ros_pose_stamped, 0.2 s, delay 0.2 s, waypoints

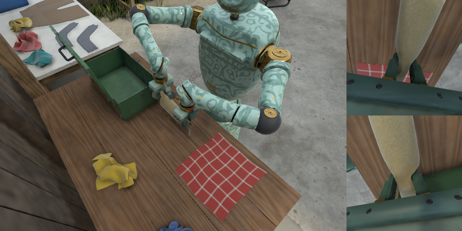R 465 -70 114, 0 0 -100, 100 -2 0, 32. L 474 129 113, -1 1 -100, -100 2 1, 22. Base. Camera 826 497 863, -36 -47 -81, -78 62 -2
right_pose: {position: {x: 0.4650, y: -0.0703, z: 0.1141}, orientation: {x: -0.716, y: -0.699, z: -0.001, w: 0.001}}
right_gripper: {position: 0.0322}
left_pose: {position: {x: 0.4744, y: 0.1291, z: 0.1126}, orientation: {x: -0.701, y: 0.714, z: 0.004, w: 0.001}}
left_gripper: {position: 0.0223}
base: {forward: 0.0000, left: 0.0000, turn_left: 0.000}

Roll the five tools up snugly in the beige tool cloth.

right_pose: {position: {x: 0.4646, y: -0.0704, z: 0.1155}, orientation: {x: -0.712, y: -0.702, z: -0.001, w: 0.000}}
right_gripper: {position: 0.0243}
left_pose: {position: {x: 0.4741, y: 0.1290, z: 0.1137}, orientation: {x: -0.702, y: 0.712, z: 0.006, w: 0.001}}
left_gripper: {position: 0.0133}
base: {forward: -0.0001, left: 0.0006, turn_left: 0.000}
